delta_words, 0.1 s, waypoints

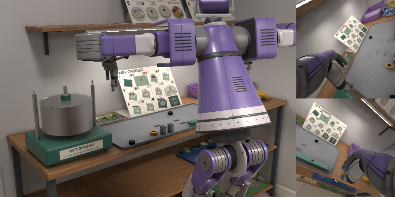R 534 318 1803, 0 100 0, -50 0 86, 16, tips 15 31 124, 23 62 126, 7 62 125, -10 40 66. L -165 344 1530, -1 100 -1, 5 -1 -100, 67, tips 15 -6 125, 23 -88 126, 6 -88 125, -10 -40 66. Base. Camera 610, 0 26 97, 100 0 0

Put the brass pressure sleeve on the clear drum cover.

R right 0 tipaway 0t500500500i500500499m500500500r500500499 L right 25 down 20 away 11 cw 3 open 1t500500500i500499500m500500500r500500499 B500500500
